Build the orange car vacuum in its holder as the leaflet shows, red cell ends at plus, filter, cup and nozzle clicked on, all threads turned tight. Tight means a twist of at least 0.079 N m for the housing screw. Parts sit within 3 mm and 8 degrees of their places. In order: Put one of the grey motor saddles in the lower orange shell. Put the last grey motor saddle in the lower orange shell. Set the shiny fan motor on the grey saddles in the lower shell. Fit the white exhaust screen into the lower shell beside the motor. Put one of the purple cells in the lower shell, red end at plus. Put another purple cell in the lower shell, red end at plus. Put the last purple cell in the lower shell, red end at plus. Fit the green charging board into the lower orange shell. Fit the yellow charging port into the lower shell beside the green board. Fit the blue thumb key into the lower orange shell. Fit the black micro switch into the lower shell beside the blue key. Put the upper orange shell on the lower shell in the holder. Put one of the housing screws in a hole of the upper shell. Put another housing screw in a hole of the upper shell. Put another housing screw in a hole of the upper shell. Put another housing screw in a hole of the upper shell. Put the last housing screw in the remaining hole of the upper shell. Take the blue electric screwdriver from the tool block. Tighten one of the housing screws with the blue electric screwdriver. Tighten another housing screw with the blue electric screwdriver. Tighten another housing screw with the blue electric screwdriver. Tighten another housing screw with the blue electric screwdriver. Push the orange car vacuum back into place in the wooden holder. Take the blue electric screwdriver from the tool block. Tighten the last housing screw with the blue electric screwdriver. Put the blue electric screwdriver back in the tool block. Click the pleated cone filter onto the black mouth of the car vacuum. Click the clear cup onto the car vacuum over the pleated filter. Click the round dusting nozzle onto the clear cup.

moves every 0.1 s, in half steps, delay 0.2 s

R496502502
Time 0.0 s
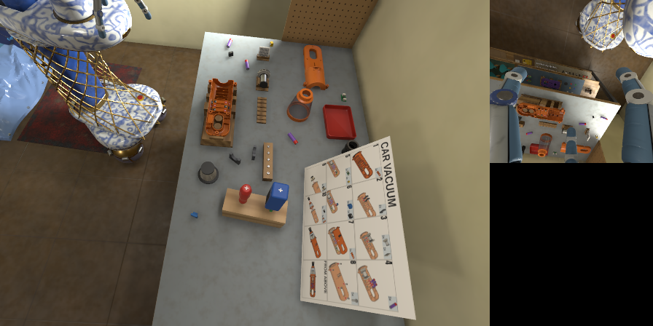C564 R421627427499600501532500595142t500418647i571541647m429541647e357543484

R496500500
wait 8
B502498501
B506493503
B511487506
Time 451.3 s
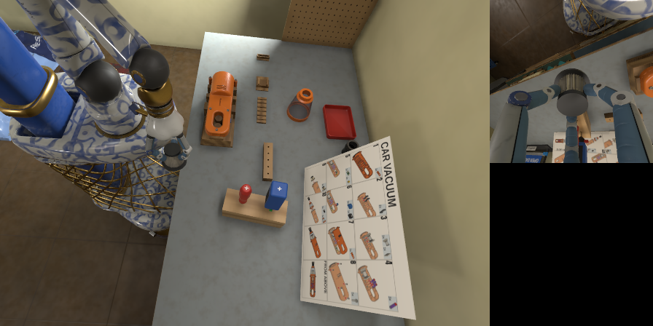C564 R466655333503598479583509554038t500473646i526514646m478513645e404555382

hold
hold
R500500500502500500500
B500505500
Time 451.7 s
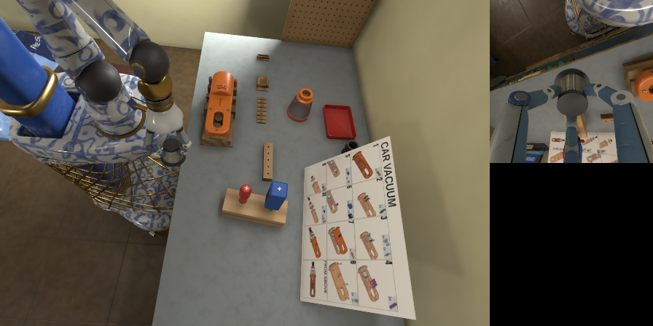C564 R466654335502598479582510556038t500473646i526514646m478513645e402555385

B500515500
B500525499
B501533499
Rt501521490m521488489 B501539500
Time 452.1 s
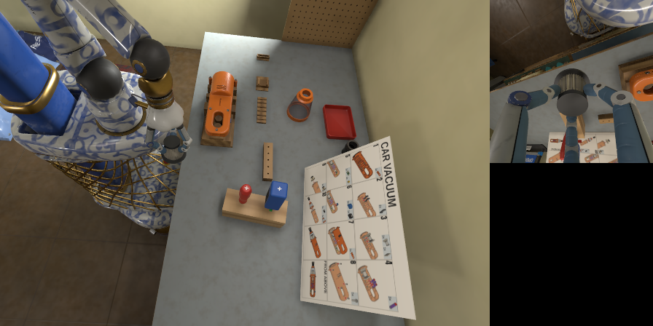C564 R466655339502598480582510556038t500473646i526514646m478513645e402555388

B500544500
B500547499
B501546499
B501544499
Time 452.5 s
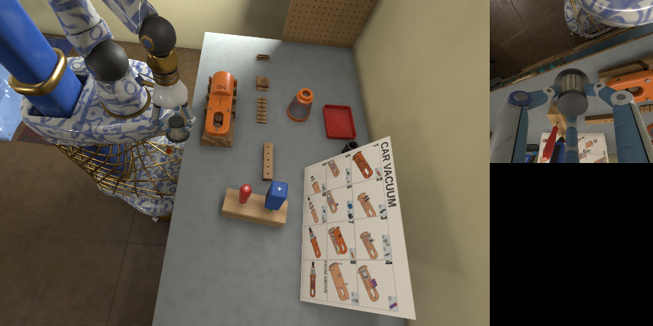C564 R467654357502598480582510556038t500473646i526514646m478513645e403555404

B500539499
B500532499
B500523500
B500513500
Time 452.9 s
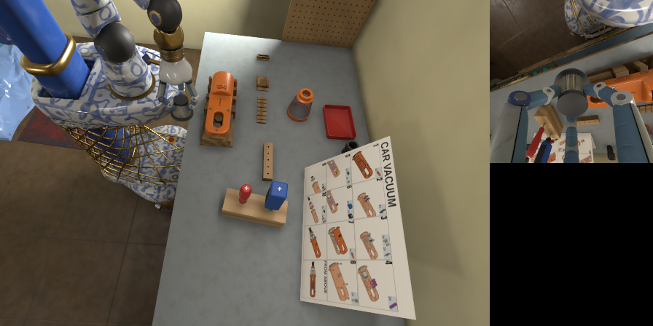C564 R468654375502598480582510556038t500473646i526514646m478513645e404555423

hold
hold
hold
Rt501521490i474481484m520488489
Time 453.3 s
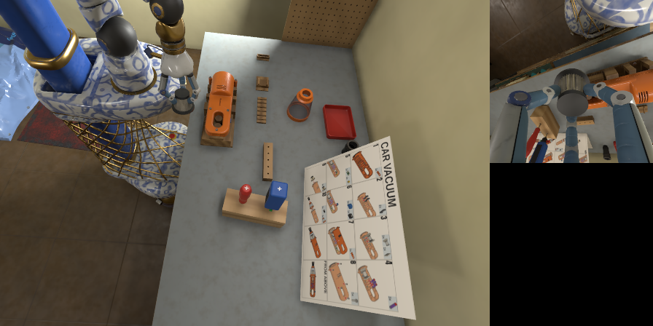C564 R468654379502598480582510556038t500473646i526514646m478513645e405555430

hold
hold
R498478504
R499450512
R499422528494498501500
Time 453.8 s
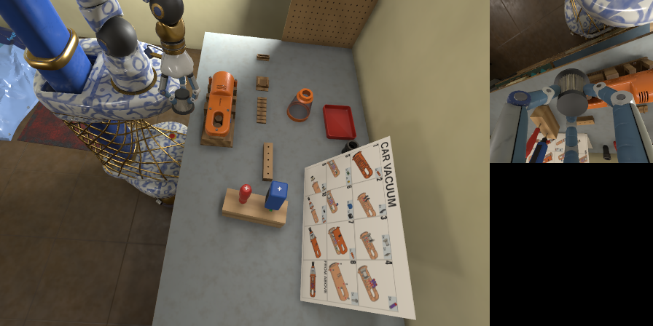C564 R468654379502598480582510556038t500473646i526514646m478513645e405555430

R501408546484494502500
R504426570468490504500e438522525
R508460590455488507500t501522490m519488490e453516507
R513494593449486510500e487504495
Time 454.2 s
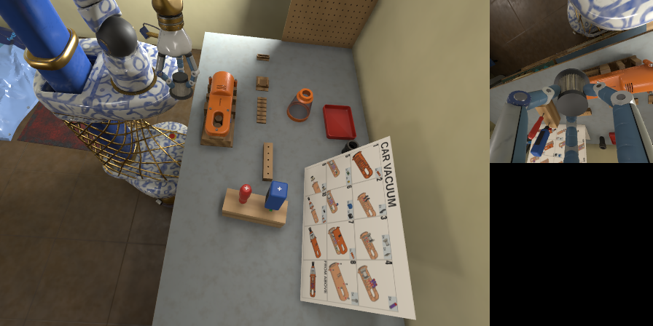C564 R468639385503597474581513557038t500473646i526514646m478513645e395558436

R513514593445486512500e530490495
R513522593443486514500t501521490
R512526589445486514500
R510522573457490513500
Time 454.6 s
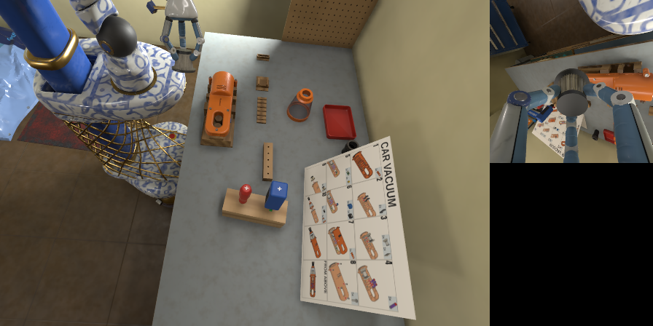C564 R470635404501580440574540554038t500473646i525514646m478513645e392559436

R508516555469494510500
R509514545473494509500e711520426
R511514547473494509500e694548474
R510518557467496510500e672568527
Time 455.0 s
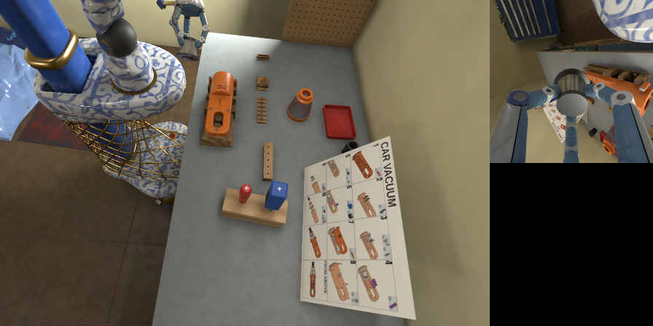C564 R471638419501555416566563542038t500472646i525514646m478512645e426554425

R511522561463496512500e626570578
R515530563460494517500e562558624
R522544566461494525500t501522491m519489491e525560654
R532560567465494530500e508572658
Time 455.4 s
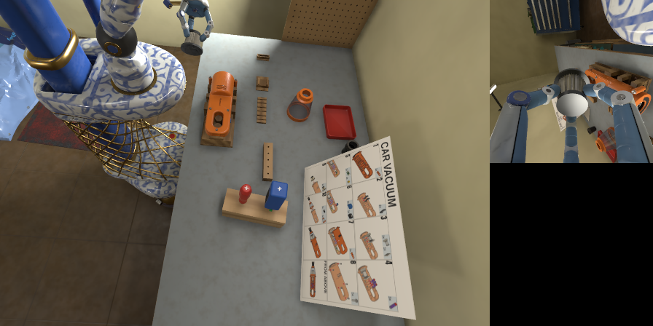C564 R474641431501534406559576528038t500472646i525514646m478512645e461566430

R542580556474494533500e509584638
R549594543484494536500e511592612
R556602530494496539500e508590590
R557604522501496540500e502588574
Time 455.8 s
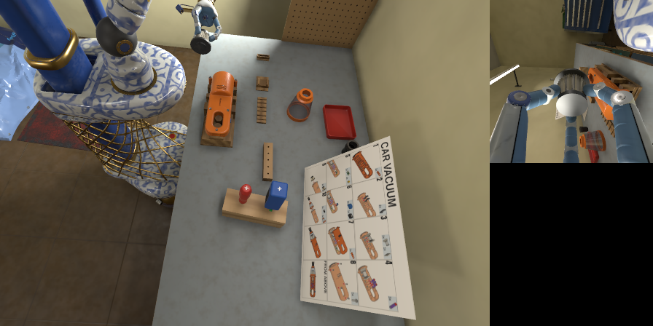C564 R480653444501507400541591507039t500472646i525514646m478512646e465582461

R558606516502494540500e499592566
R553596510502494536500e511588543
R533564492503496524500
R515534476504498514500
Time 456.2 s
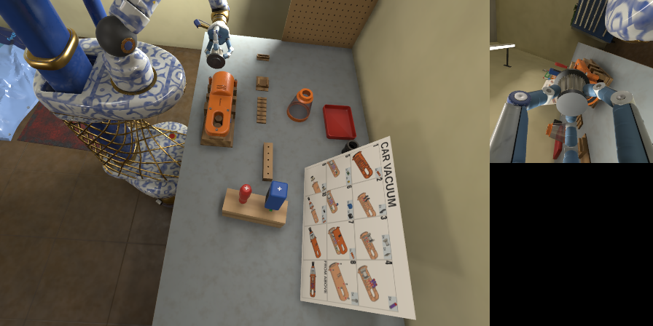C564 R492676450500503400513599503038t500473646i525514646m478512646e466603479

R506514479
R503508492
R502504498502498502500
R500500498
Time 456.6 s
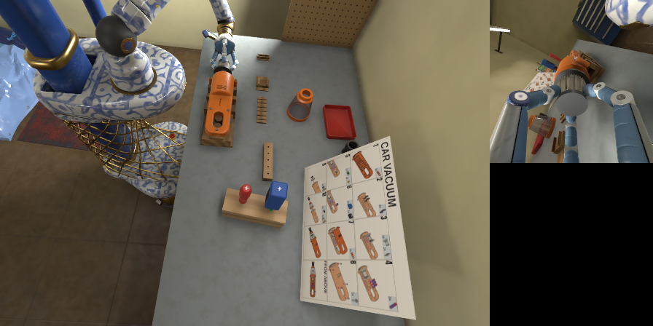C564 R497685447501504400501600504038t500473646i525514646m478512646e470611480

hold
Rt501522490i474481484m519490491
hold
hold
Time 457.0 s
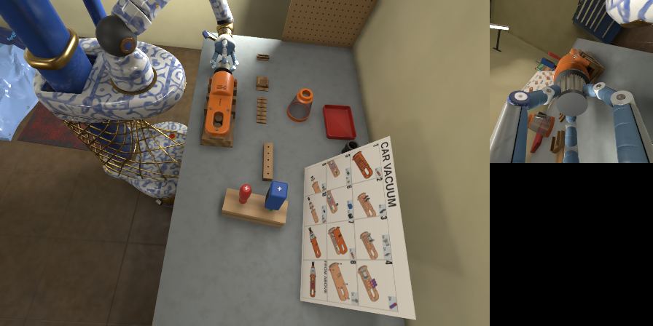C564 R497685447502505400500600505038t500473646i525514646m478513646e470611480

R502500496500496500500
R503500492500492500500
R501498488504490500500
R498498486506490499500
R498500486
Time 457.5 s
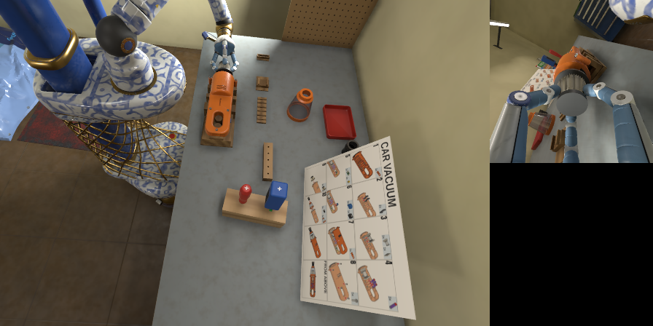C564 R498686446506505400500600505038t500473646i525514646m478513646e469610480

R498500486
R499500488
R499498490
R497498494
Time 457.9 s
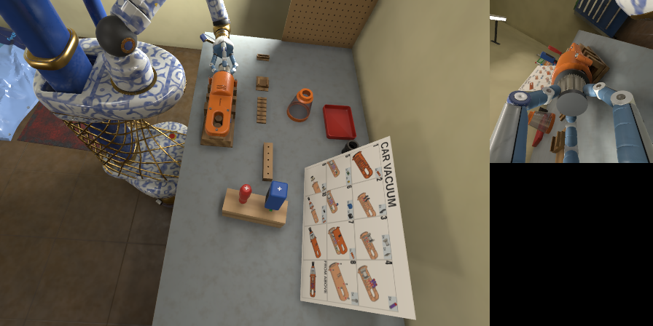C564 R498686443509507401500600507038t500473646i525514646m478513646e469607479

R494496499
R492496499t501522490i475481485m518490491
R494496499498502500500
R498498498496506500500
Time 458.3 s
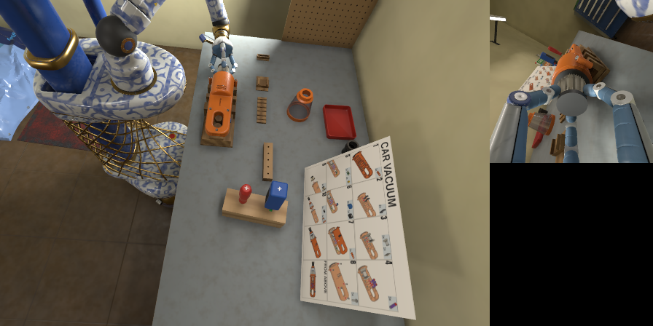C564 R497685442509507401500600507038t500473646i525514646m478513646e469606479

R504500498494510501500
R506502495494512501500
R507504493494510501500
R505502491496506500500
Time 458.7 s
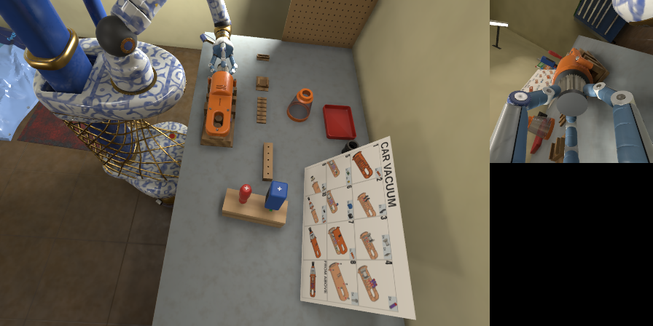C564 R497685441504504400500600504038t500473646i525514646m478513646e469607479

R503500490
R503500488t501521490m518490492
R500500486t501520491
hold
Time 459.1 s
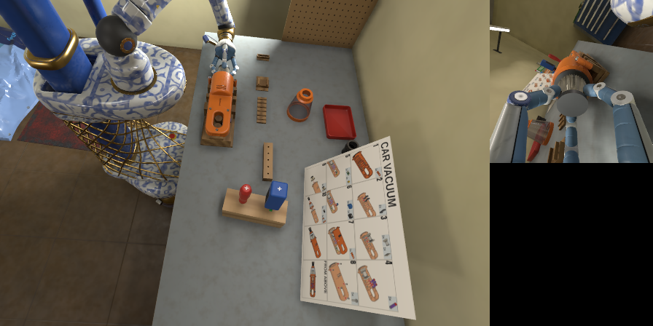C564 R497686441500502400500600502038t500473646i525515646m478513645e471610478

hold
hold
R500498484t501520491
R500498482t501520491
Ri474485487m523486487
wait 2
R501500488
R501500494498500498500
R500498498
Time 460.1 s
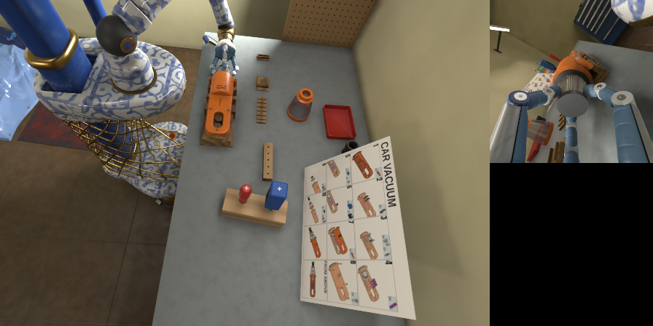C564 R498686441500502400499600502038t500473645i525515645m478513645e472610478

R500498504
R501498508
R501500512
hold
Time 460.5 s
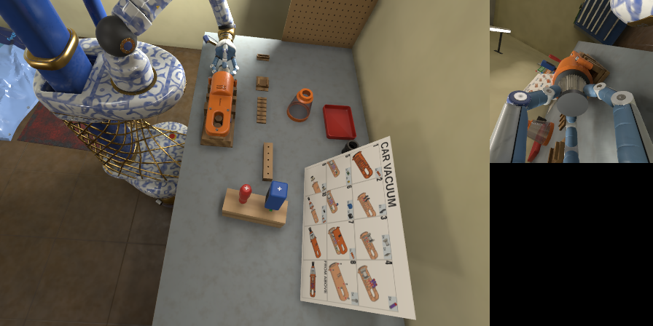C564 R498686441500502400500600502038t500473645i525515646m478513645e472611478

hold
hold
R500498502t500516494i480488491m518490491
R500498498t500505499i493496498m506496498
R500498498t500499500i501500500m499500500
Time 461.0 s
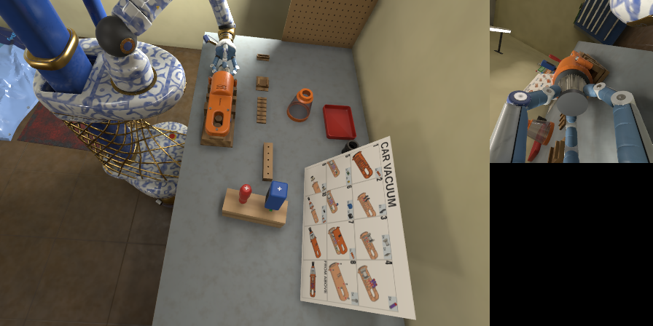C564 R498686441500502400500600502038t500473645i525515646m478513645e472611479

Rt500499500i501500500m499500500
R500500502t500498500i501500500m499501500
R499500510t500498500i501501500m499501500
R500498522t500494500i504502500m494503500
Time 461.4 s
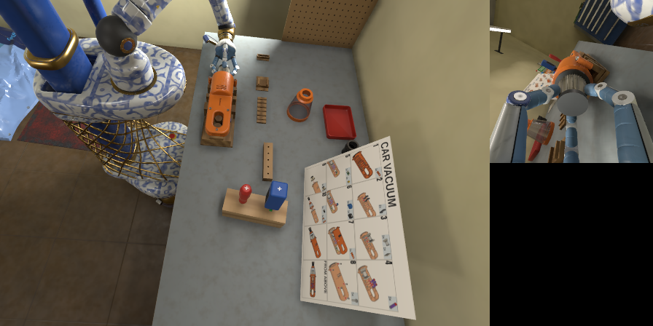C564 R498686441500502400500600502042t500472646i527516646m476514646e471611479

R499498530t500490500i508504500m490505500
R499500530i506503500
R499500524i504502500e486510516
R500500514t500498500
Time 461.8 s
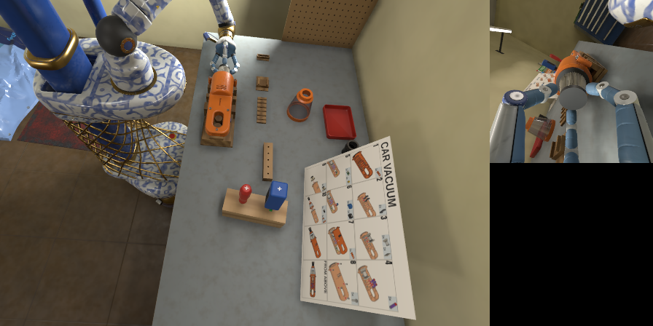C564 R498685445500502400500600502052t500466646i531518646m471517646e471612480

hold
hold
R502498522502500500500t500499500i501501500m499501500
R506496540506500501500e484506516
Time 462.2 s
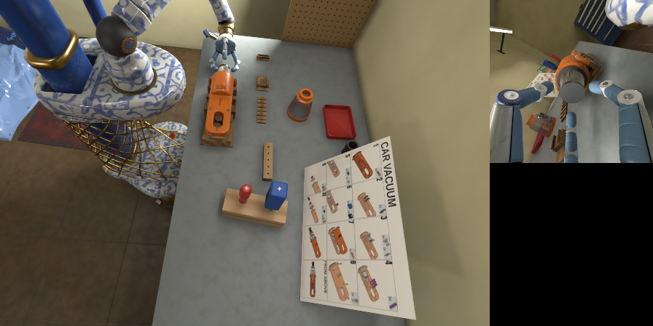C564 R498685449500502400500600502063t500461646i534520646m466519646e469613482

R529482529520498502500e484472502
R557468504538496500500e499432470
R570464474548496501500
R571464452548494501500
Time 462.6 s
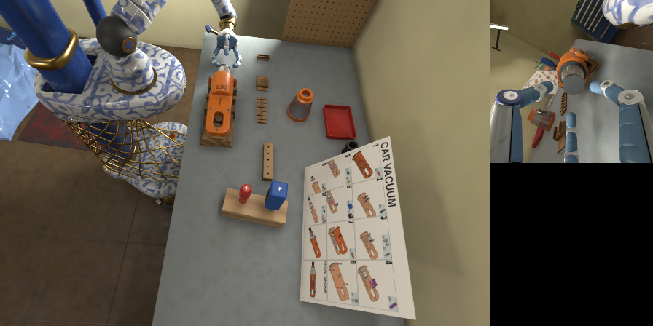C564 R500684455501509400499600509064t500460646i535521646m465520646e466612483

R572462442548492501500
R570462440550492500500
R569462438550492498500
R571462438550492498500
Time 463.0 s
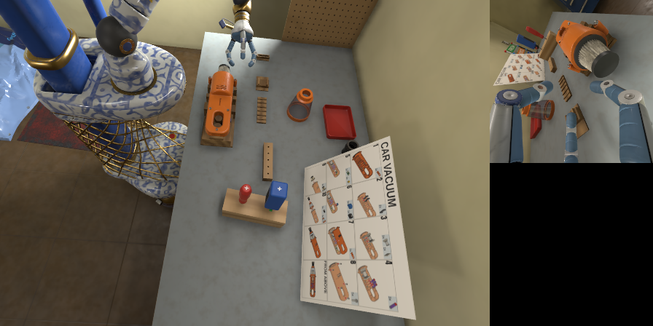C564 R516677446504544410497590543065t500460646i535521646m465520646e469591468

R569464438548492499500
R569464438548492499500
R569464438550492498500
R571464436550490496500
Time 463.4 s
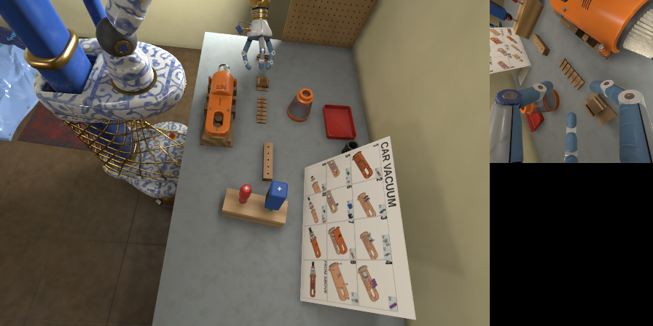C564 R532670434508573432494568573065t500460646i535521646m465520646e468576447

R571464436548490495500
R571466438548490495500
R571468438550490494500
R571470436550490494500
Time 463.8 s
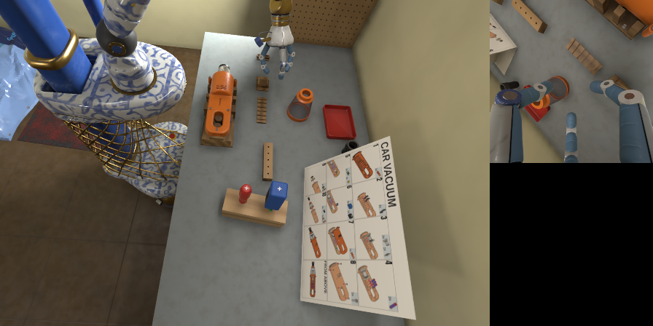C564 R548663421512592464489537592065t500460646i535521646m465520646e467571428

R573478437550490494500
R570490444546490495500
R548510464532494496500
R525528489516498496500
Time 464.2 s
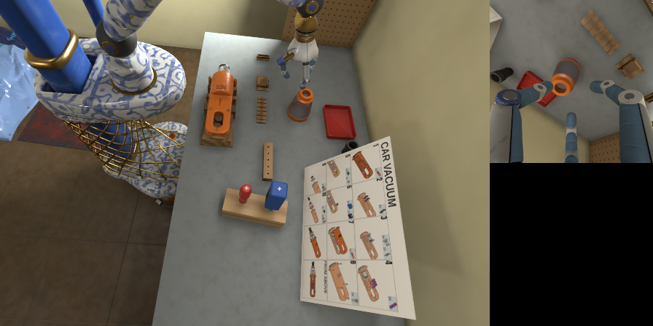C564 R564657409517599500483503599065t500460646i535521646m465520646e474576409

R508526503
R502514502502500500500
hold
hold
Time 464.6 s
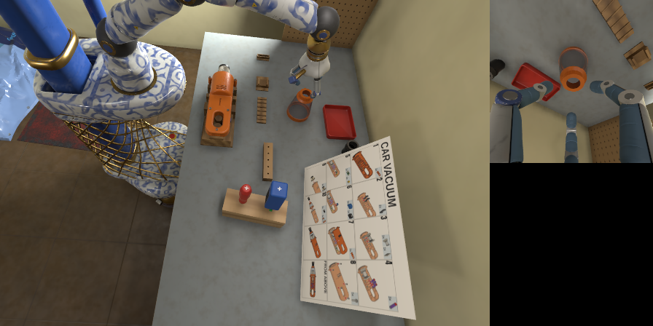C564 R571660405518597515480489597065t500460646i535521646m465520646e479584402

hold
R500500500
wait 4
R500510502
R498522504
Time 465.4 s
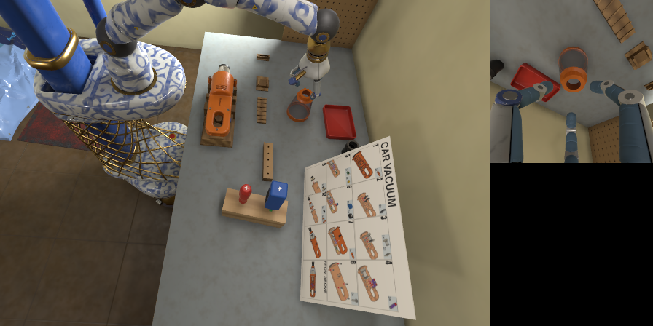C564 R571661405518597515480488597065t500460646i535521646m465520646e480584401

R501540508502498500500
R503550510
R507548509
R507540507
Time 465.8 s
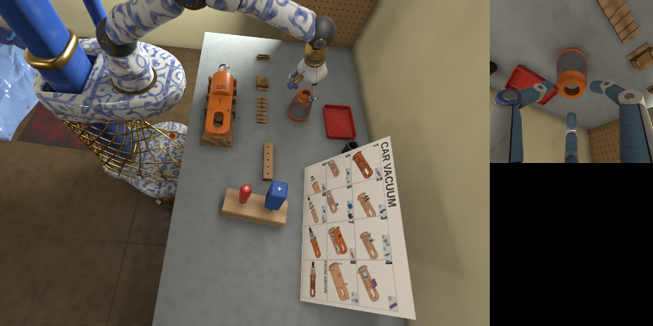C564 R571668406518597516480488597065t500460646i535521646m465520646e480586401

R504526504
R502514502
hold
hold
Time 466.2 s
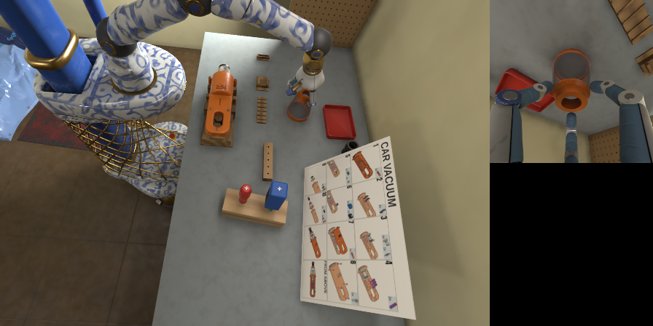C564 R572675407518597516480487597065t500460646i535521646m465520646e483589401

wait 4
R498498502
hold
hold
hold
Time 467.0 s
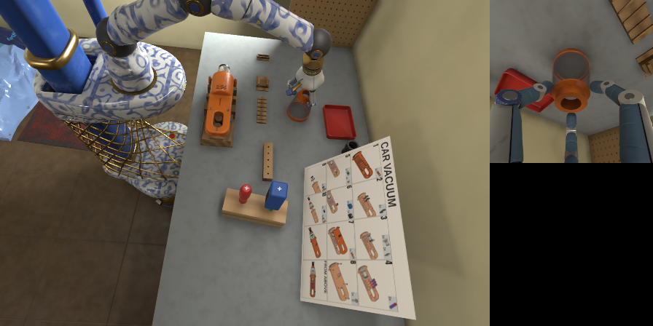C564 R572675407518597516480488597065t500460646i535521646m465520646e483589401

R502498500495500507500
R502494502489500511500
R502494504487500513500
R500494504489500513500
R500496502493500509500
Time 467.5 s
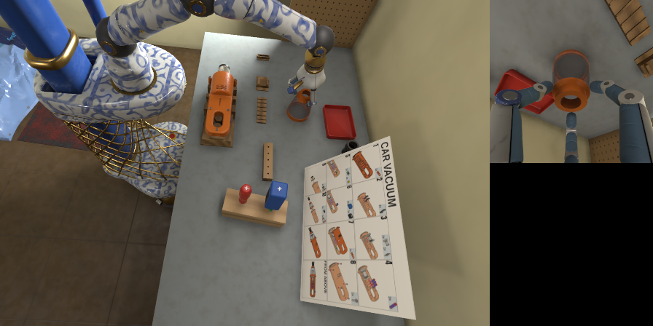C564 R573675407514598512480491598065t500460646i535521646m465520646e485591403

hold
hold
hold
Rt500502500i498498500m502499500
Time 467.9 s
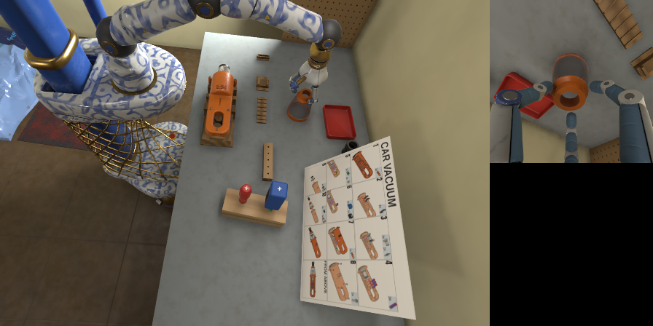C564 R572674408508599507481494598065t500460646i535521646m465520646e488594406

Rt500507500i493496500m506496500
Rt500511500i490494500m509494500
Rt500511500i490494500m509494500
Rt500505500i490494500m509495500
Rt500496500i496497500m509495500
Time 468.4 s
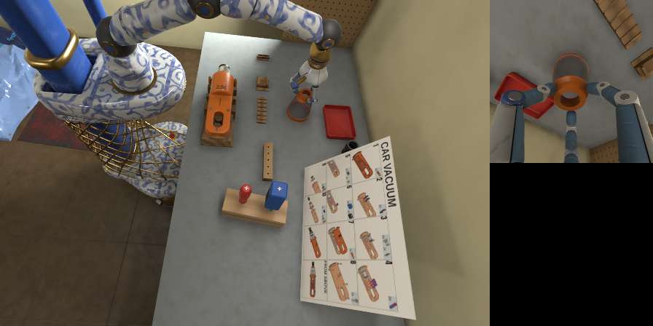C564 R572674408508599507480494598050t500467646i528517646m471516646e488594406

Rt500505499i494496498m504498499
Rt500515495i484491493m513493494
Rt500523491i474485486m523488487
Rt500523491i472483484m525486486
hold
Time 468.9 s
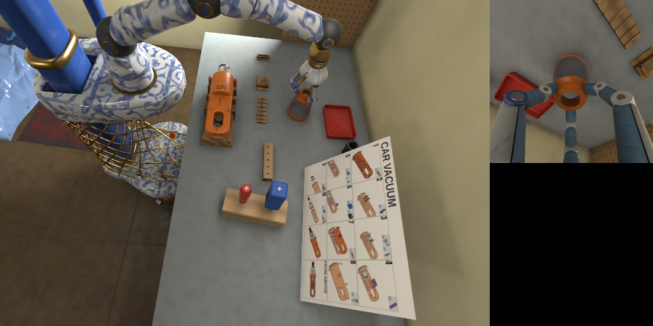C564 R572674408507599507480494598044t500469647i527516647m476513646e488594406

Rt500521492i472482484
Rm525487486
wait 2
R500498500
R500492500
R498484502
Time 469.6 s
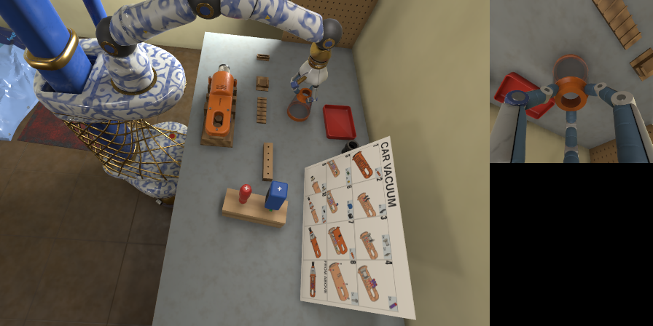C564 R572674408507599507480494598043t500470646i527516647m476513646e488594406

R496476504i471483484m524488488
R491470509
R487466512
R485468514
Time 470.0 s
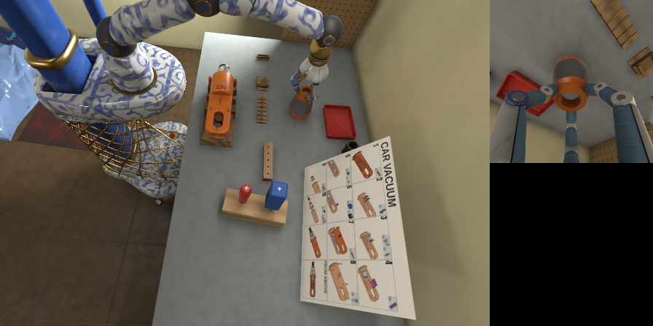C564 R572671408508599507480495598042t500470646i527516647m477513645e487592407

R485476514
R489484509
R494492505
R498496502
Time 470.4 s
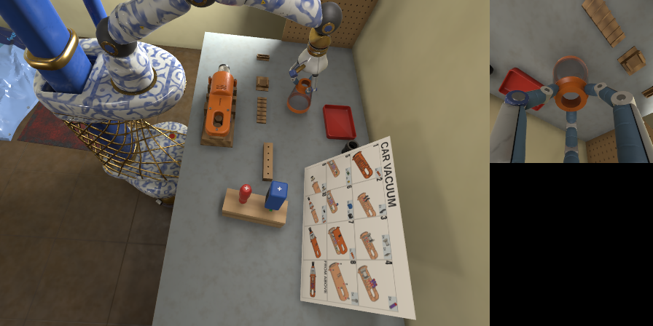C564 R569665411508599507481495598042t500470646i527516647m477513645e484587408

hold
hold
hold
R500490500
R500482500
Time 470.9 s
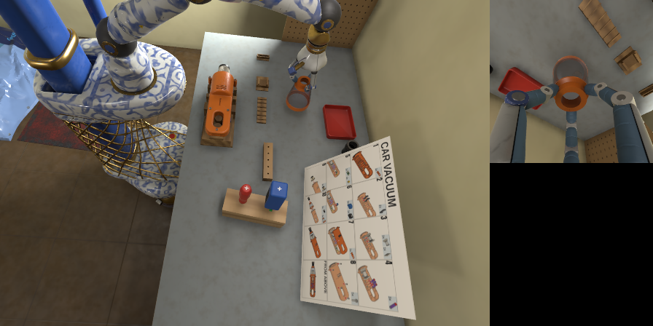C564 R568663412508599507480495598042t500470646i527516647m477513645e483586408

R498486500
Rm524489489
R500498500
hold
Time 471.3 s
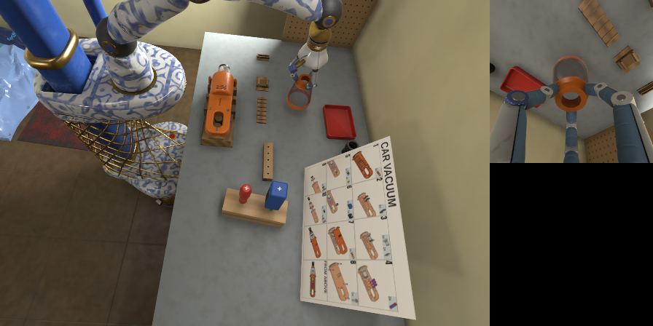C564 R568661412508599507480495598042t500470646i527516647m477513645e482586408

B500501500
B500508500
B500520500
B500531500
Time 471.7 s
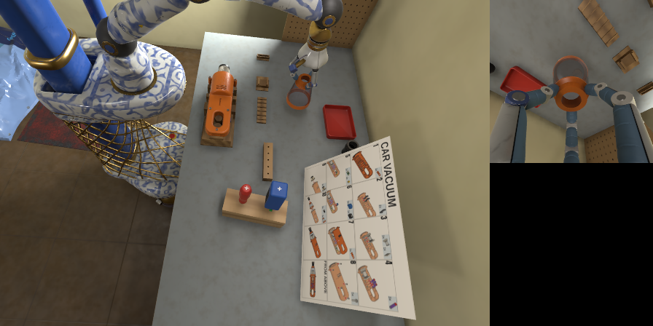C564 R568661412508599507480494598042t500470646i527517647m477514645e483586408

B500538500
B500540500
B500538500
B500529500
